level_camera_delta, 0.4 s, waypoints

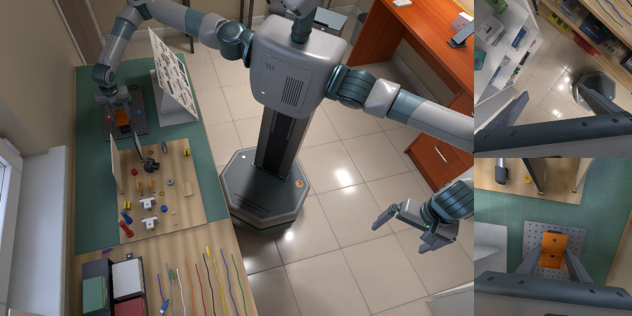R -480 1081 906, 0 100 1, -96 0 -27, 58. L 519 839 281, 0 100 0, -87 0 48, 128. Base. Camera 1928, 4 84 54, 100 -5 0

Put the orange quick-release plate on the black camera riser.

R500509501500500500490 L500500500 B500500500
